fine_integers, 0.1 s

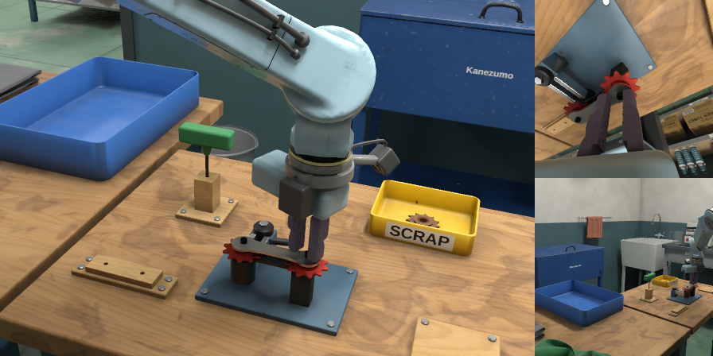R 520 -318 888, 0 0 -100, -41 -91 0, 16. Camera -14 -439 1272, 83 27 -48, 33 -94 4
52042,-31849,88782,-30673,6660,2,1620

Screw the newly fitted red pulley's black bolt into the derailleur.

52273,-31982,88784,-31376,-748,6,1620
